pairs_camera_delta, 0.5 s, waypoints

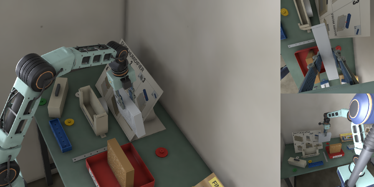R -54 33 1732, 12 65 75, 86 -44 25, 35. Base. Camera 1507, 5 -72 -69

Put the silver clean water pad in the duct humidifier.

position x=-147 y=-95 z=+91 rotation rx=-1.6 ry=-0.7 rz=+3.7 grip=-10 | base forward=+0 left=+0 turn_left=+0.0
